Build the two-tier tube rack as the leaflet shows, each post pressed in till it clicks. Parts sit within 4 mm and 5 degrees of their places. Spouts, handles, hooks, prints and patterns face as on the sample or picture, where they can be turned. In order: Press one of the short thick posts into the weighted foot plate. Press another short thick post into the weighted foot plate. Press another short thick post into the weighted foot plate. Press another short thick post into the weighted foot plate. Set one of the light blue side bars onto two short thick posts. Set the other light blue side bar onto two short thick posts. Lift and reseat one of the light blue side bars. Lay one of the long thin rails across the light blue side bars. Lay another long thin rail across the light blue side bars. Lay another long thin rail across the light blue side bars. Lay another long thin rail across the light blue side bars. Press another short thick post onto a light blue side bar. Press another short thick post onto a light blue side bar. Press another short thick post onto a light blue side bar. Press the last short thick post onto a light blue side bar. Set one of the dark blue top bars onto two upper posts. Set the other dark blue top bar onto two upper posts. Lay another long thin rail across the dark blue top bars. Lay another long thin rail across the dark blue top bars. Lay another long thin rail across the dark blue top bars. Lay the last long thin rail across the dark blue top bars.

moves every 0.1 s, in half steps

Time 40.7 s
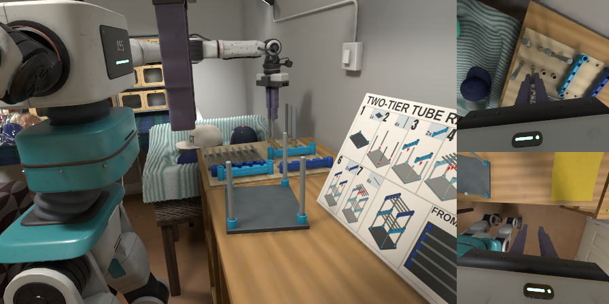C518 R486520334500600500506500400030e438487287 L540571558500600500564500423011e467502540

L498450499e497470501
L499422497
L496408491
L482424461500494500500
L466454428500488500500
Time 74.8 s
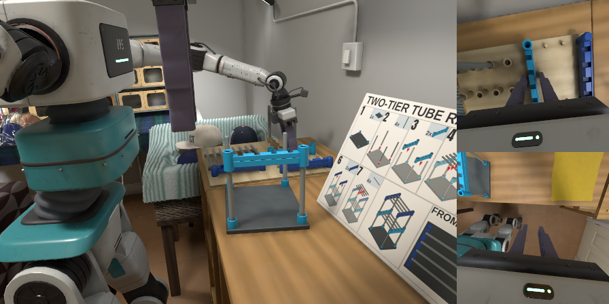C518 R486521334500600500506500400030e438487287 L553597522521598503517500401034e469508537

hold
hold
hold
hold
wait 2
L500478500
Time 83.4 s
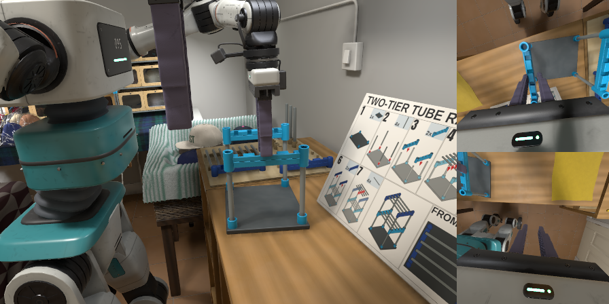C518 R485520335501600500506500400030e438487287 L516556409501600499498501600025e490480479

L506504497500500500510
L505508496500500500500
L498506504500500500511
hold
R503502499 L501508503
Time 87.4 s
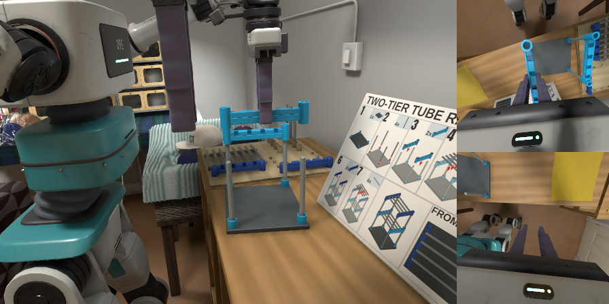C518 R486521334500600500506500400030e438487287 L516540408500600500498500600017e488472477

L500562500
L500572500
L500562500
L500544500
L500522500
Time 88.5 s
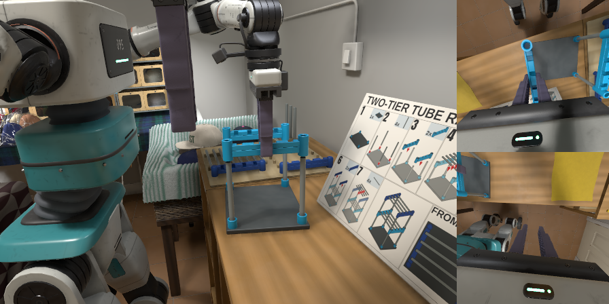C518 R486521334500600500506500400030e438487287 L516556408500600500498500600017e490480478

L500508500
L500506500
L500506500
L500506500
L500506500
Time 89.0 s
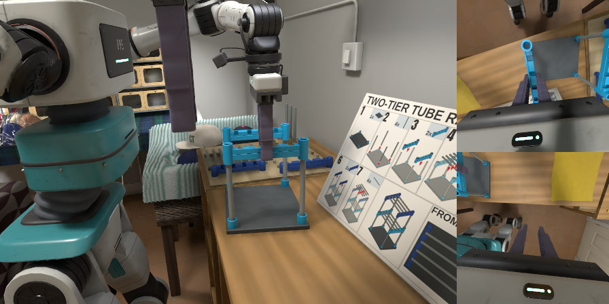C518 R486521334500600500506500400030e438487287 L516558408500600500498500600017e491481478

L500506500
L500508500
L500510500
L500510500
L500506500
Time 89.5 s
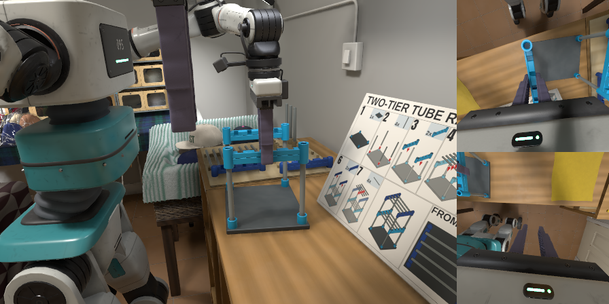C518 R486521334500600500506500400030e438487287 L516561408500600500498500600017e491482478

L500502500
hold
hold
L500510500
L500518500
L500514500
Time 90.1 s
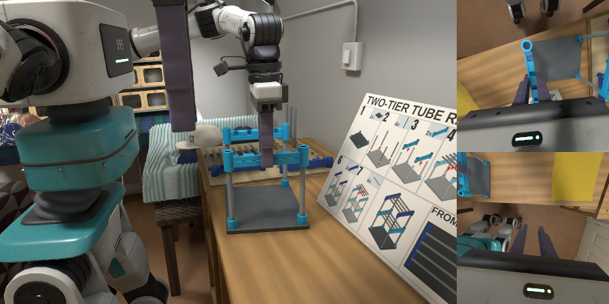C518 R486521334500600500506500400030e438487287 L516562408500600500498500600017e491483478

hold
hold
L500506500
L500502500501500498513
hold
hold
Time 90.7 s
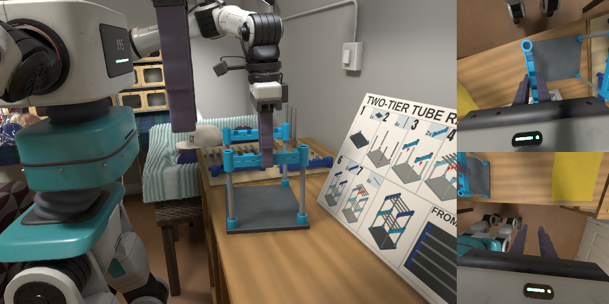C518 R486521334500600500506500400030e438487287 L516562408500600501498499600017e491483478

hold
hold
hold
L500498500
hold
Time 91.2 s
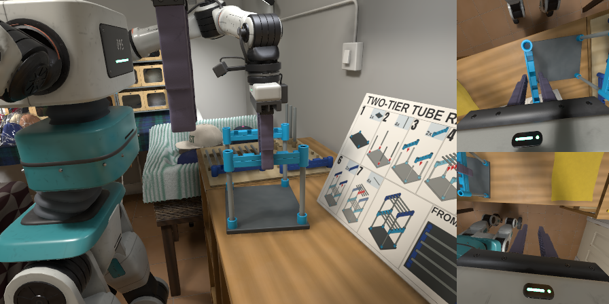C518 R486521334500600500506500400030e438487287 L516562408501600501498499600030e491483478

hold
hold
L500480500500500500497
L500456500
L500430504
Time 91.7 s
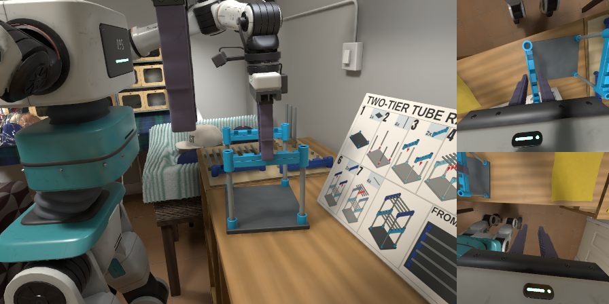C518 R486521334500600500506500400030e438487287 L516556408501600501498499600027e490481478

L498418517499506502500
L493432548499516502500
L490458578500528500500
L488482595502534501500
L485500601502534501500
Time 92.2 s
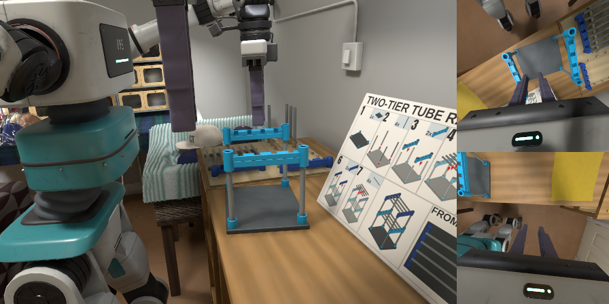C518 R486521334500600500506500400030e438487287 L514543423501600500517500599027e488474494

L485512601502534501500e480508598
L485518601502536501500e474508592
L482520602501536503500
L480518601501536503500
L477516599502536501500
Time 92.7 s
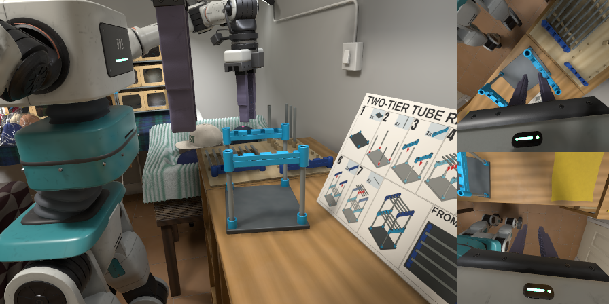C518 R486521334500600500506500400030e438487287 L510547451501600500549500587027e479478520

L471516598502536501500
L467518596502536501500
L465518595502536501495
L461516595502536501500
L456516592502534501500e419520568
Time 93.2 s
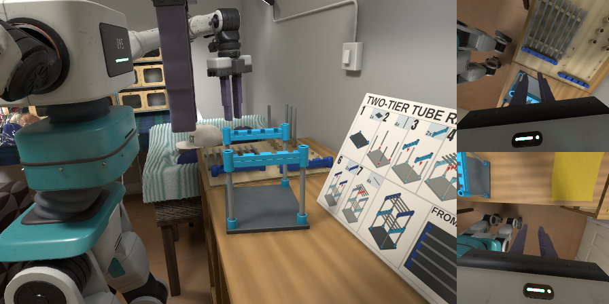C518 R486521334500600500506500400030e438487287 L500552477501600500575499566026e462485542

L452518590502534501500
L450518586501536503493
L448524585501536503500
L449532584502534501500
L452544577502532501500
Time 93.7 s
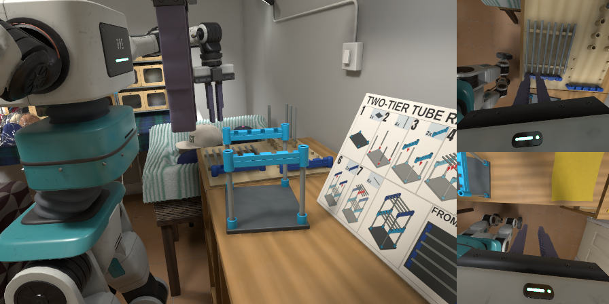C518 R486521334500600500506500400030e438487287 L487558501501600500593500538015e436494557

L456558570502528501500
R500500500 L463574557500524500500
L471584546500520500500
L480588533502514501500
L489584521502508501500
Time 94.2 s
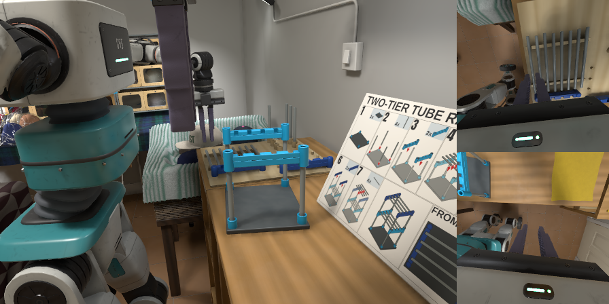C518 R486521334500600500506500400030e438487287 L477581516500600500599500517015e417501560

L494568511
L498546504
L500522500
L500506500
hold
hold
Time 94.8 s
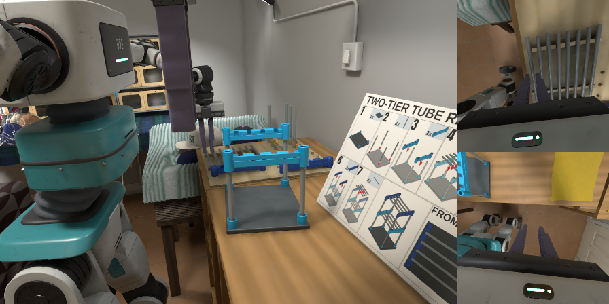C518 R486521334500600500506500400030e438487287 L477590517500600500599500516015e418502560

L500512500
L500524500500502500500
L500528500
L500528500
L500528500
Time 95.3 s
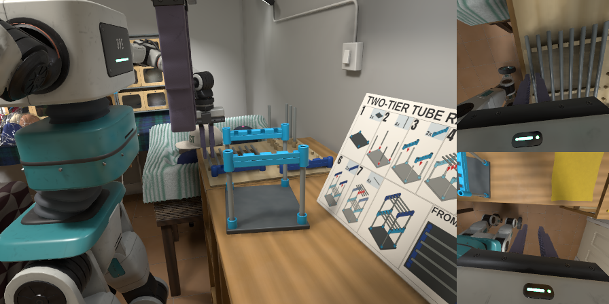C518 R486521334500600500506500400030e438487287 L477595517500600500599500516015e420502560

L500522500
L500512500
hold
hold
L500500500498500499485
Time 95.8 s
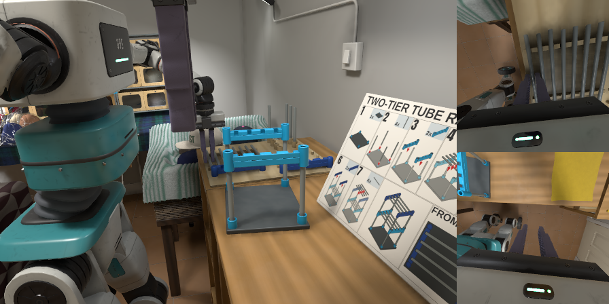C518 R486521334500600500506500400030e438487287 L477598517500600500599500516015e422503560

hold
hold
hold
hold
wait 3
L500478500
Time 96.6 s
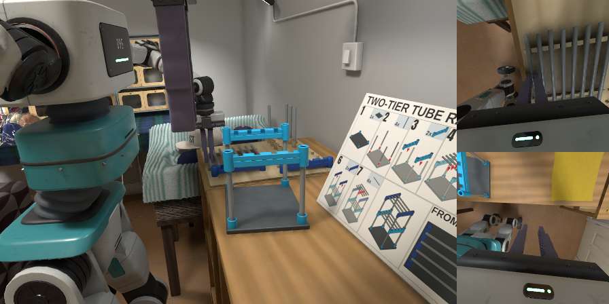C518 R486521334500600500506500400030e438487287 L477598517500600499599500516008e421503560

L501452498
L503428495
L504414493
L509406487
L514402478
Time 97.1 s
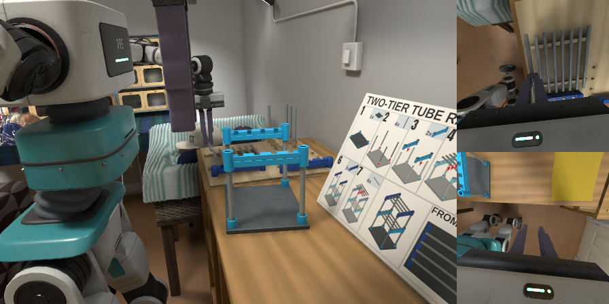C518 R486521334500600500506500400030e438487287 L478579516501600499599499516008e417501560

L521404466502502501500
Re502500501 L528412456e560472493
L534422445499502502500e577464487
L541430436499504502500e587460481
L546446427e595458471
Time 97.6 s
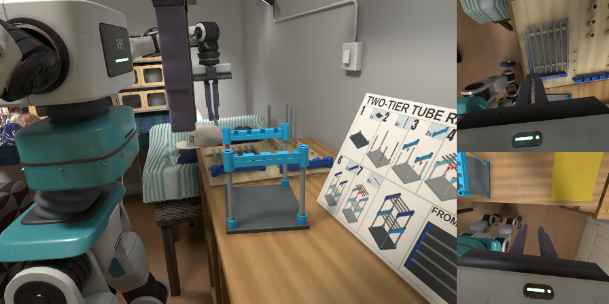C518 R486521334500600500506500400030e438487287 L486556503500600500599500513008e434493557

L551458421500504500500e594456464
L552470415498504499500
L553480413498504499500
L556492412498504499500
L556498412499504497500
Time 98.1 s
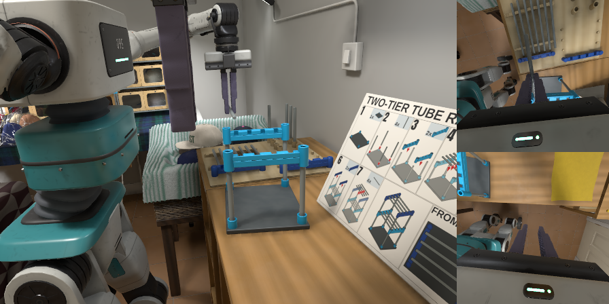C518 R486521334500600500506500400030e438487287 L500548480499600500600501510008e461484543

L556502412499504497500
L556504412498506499500e566484427
L556506412498506499500
L556504412499504497500
L554504411499504497500
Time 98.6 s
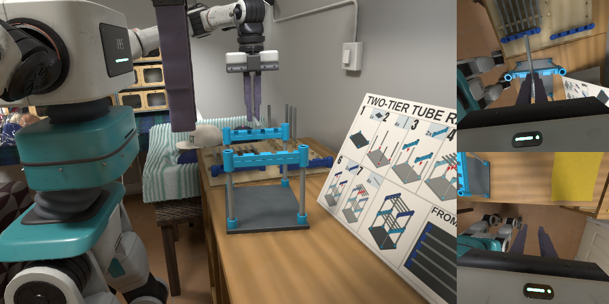C518 R486521334500600500506500400030e438487287 L515549455499600500600501505008e480481521

L555506414498504499500
L553510417498504499500
L549514424499504497500
L535520446
L521522473499502497500
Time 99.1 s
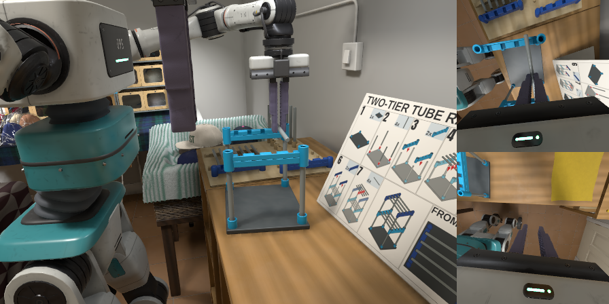C518 R486521334500600500506500400030e438487287 L528552434500600500600500502008e489483499

L509516491
hold
hold
hold
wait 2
L501498503
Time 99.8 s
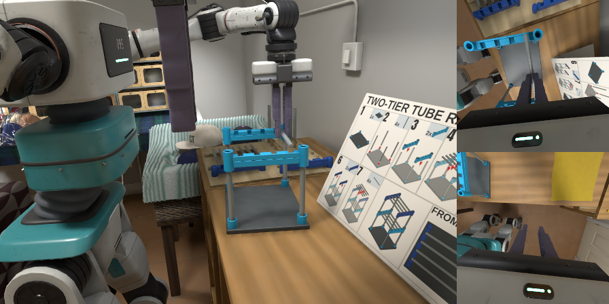C518 R486521334500600500506500400030e438487287 L529554433500600499600500502008e490485498

hold
hold
hold
L503508499
L503514499
L500518500
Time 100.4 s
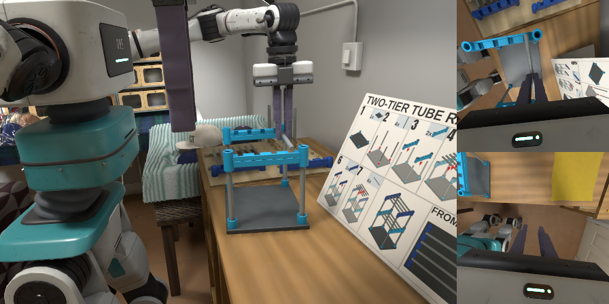C518 R486521334500600500506500400030e438487287 L529556433500600499600500502008e490485498

L500518500
L500516500
L500512500
L500508500
hold
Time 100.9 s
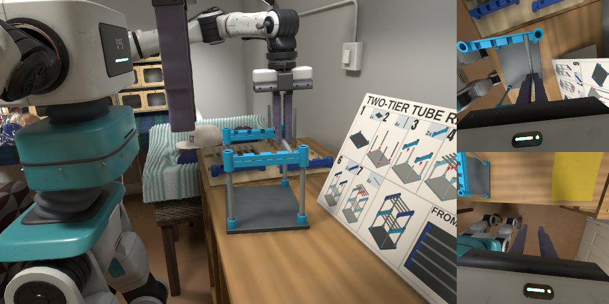C518 R486521334500600500506500400030e438487287 L529559433500600500600500502008e490487497

hold
L502504501
L502506501
L502512501
L502516501
hold
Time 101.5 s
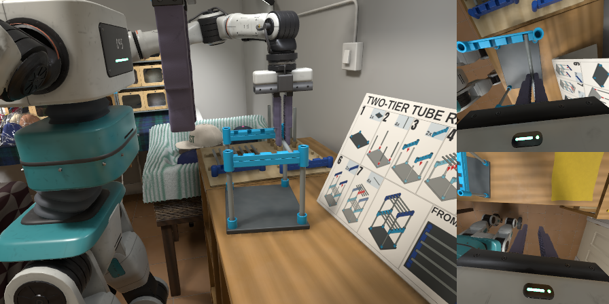C518 R486521334500600500506500400030e438487287 L529559433500600499600500502008e490487498

L502512501
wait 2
L502506501
L501502503500500500511
L502500501
hold
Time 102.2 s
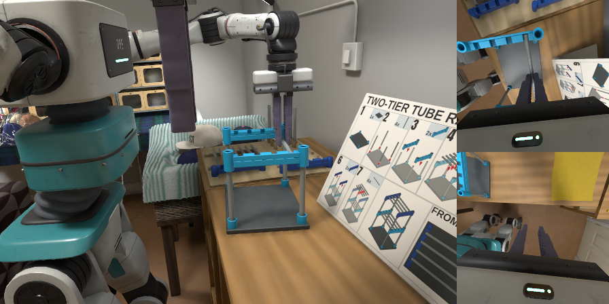C518 R486521334500600500506500400030e438487287 L529559433500600500600500502014e490487498

hold
L500500500
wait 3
L500478500500500500503
L499454502499504502500
L501446512500522504500
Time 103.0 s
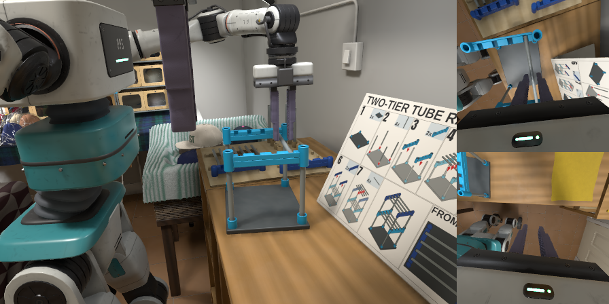C518 R486521334500600500506500400030e438487287 L529555433500600499600500501022e490485498

L503452524502540510504
L505468530501550512500
L506486531500556513500
L505498532497558514500
L505500532495556513506
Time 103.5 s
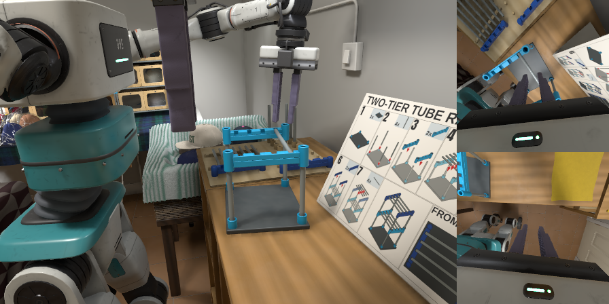C518 R486521334500600500506500400030e438487287 L531547441489599501589510456026e490485498

L507500533495556513500
L506500531495558513500
L505500530492556514500
L505500532491556513506
L505502532491556513500
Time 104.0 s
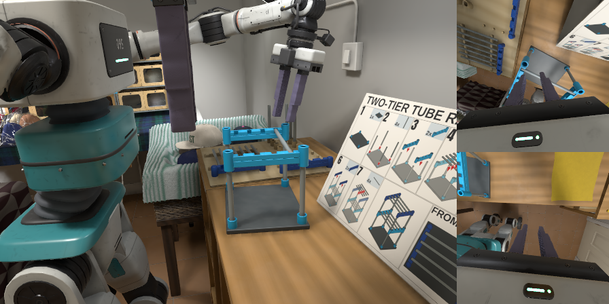C518 R486521334500600500506500400030e438487287 L532547450477597503552515416038e491488497

L505502532490556515500
L506502531488554514500e501498485
L505506530488548514500e503494481
L504512522490536510500e504500484
L502518513492526507500
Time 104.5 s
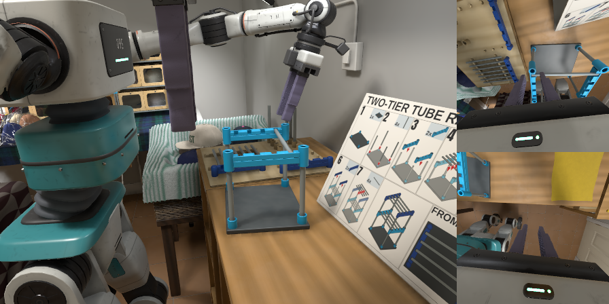C518 R486521334500600500506500400030e438487287 L534549458467594505508508401038e492489492

L502524508
L501530503500504500500
L500536500
L500540500
L500536500
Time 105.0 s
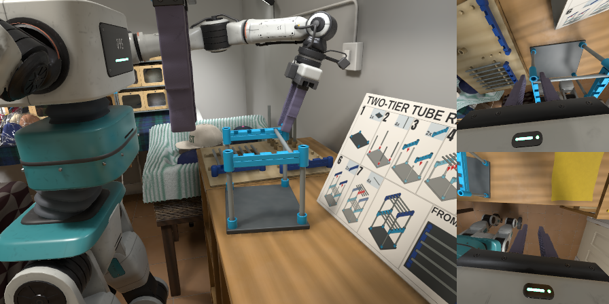C518 R486521334500600500506500400030e438487287 L534556458466594506502507400038e492493493

L500530500
L500516500
hold
hold
L502500501500500500462
hold
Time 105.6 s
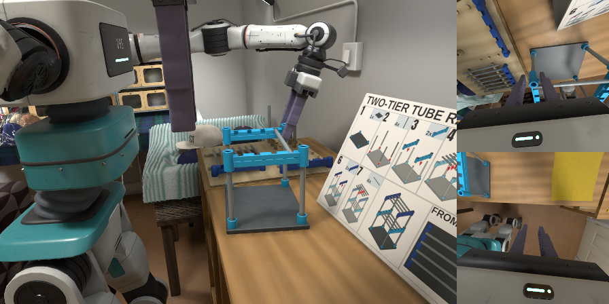C518 R486521334500600500506500400030e438487287 L534561459466594506502507400038e492495493

hold
hold
hold
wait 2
L500500500497500501500
L500500500496500500500
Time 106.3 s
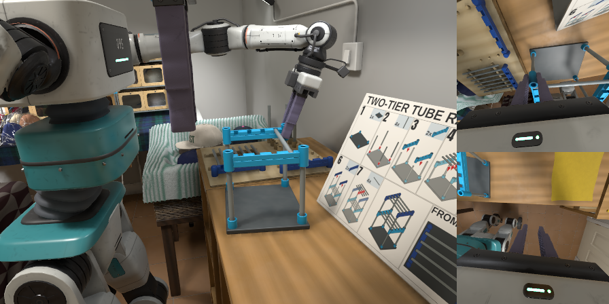C518 R486521334500600500506500400030e438487287 L534561458466594505502506400021e492495493

L497500501493500501500
L497500501491500500500
hold
hold
hold
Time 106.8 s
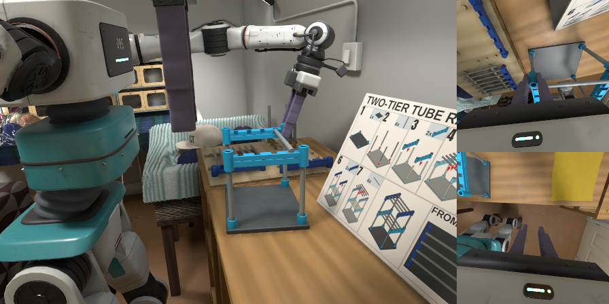C518 R486521334500600500506500400030e438487287 L534561458466594501503502400021e492495495

R508494518
R519492537500498500492
R532504560
R540520578500498500500
R544528587500496500500e561448539
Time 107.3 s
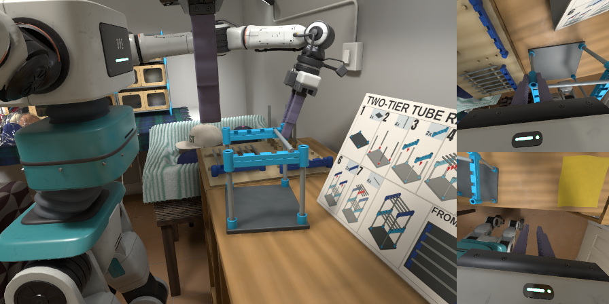C518 R492522346500600500507500400022e447478292 L534561458466594501503502400021e492495495

R547532591501496498493e563450547
R547532591501496498500e568460552
R547534591e571468558
R549534592503498499500e570474564
R547534591503496499494e568482568
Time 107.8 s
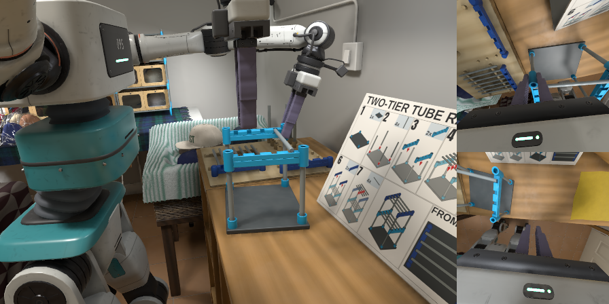C518 R505531371499600499510499401015e467467307 L534561459466594501503502400021e492495495

R547534591e567488574
R548534593501496498500e563494577
R548534593e559500581
R547534591502496496493e553506583
R548534589e549512583
